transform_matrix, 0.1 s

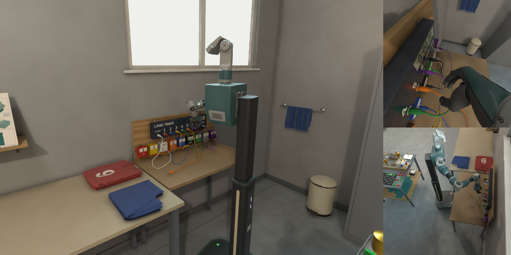R 550 -361 1047, 43 3 -90, -42 -88 -23, 28, tips 15 25 124, 24 69 125, 7 68 125, -10 40 66, -21 40 59. Base. Camera -601 1145 1556, 59 -76 -26, -79 -61 0
matrix: 0.799 -0.421 0.430 0.550 -0.477 -0.878 0.028 -0.361 0.366 -0.227 -0.902 1.047; gripper: 0.028; thumb: 0.015 0.025 0.124; index: 0.024 0.069 0.125; middle: 0.007 0.068 0.125; ring: -0.010 0.040 0.066; little: -0.021 0.040 0.059
base: 0.000 0.000 0.000

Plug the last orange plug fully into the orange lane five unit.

matrix: 0.878 -0.277 0.390 0.518 -0.333 -0.939 0.083 -0.331 0.344 -0.203 -0.917 1.047; gripper: 0.029; thumb: 0.016 0.024 0.124; middle: 0.006 0.068 0.125; ring: -0.010 0.040 0.065
